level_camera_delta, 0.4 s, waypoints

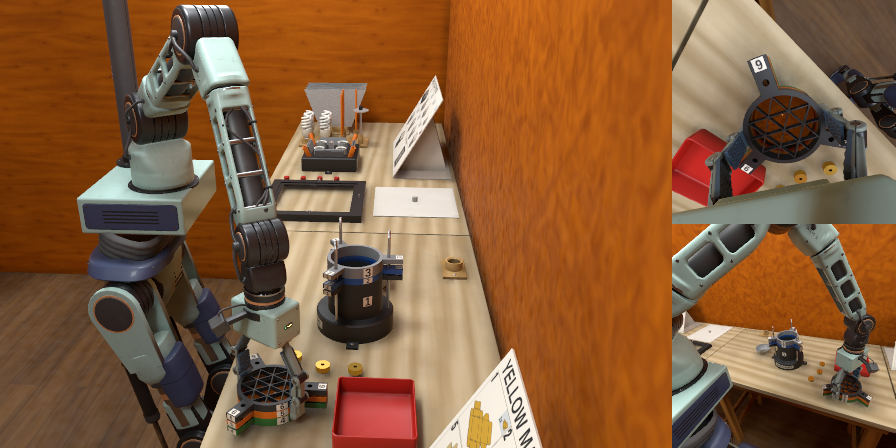R -116 690 897, 0 100 0, -78 0 62, 107. Base. Camera 718, 0 39 92, 100 1 0

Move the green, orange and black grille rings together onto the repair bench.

R500510500500500500491 B500500500
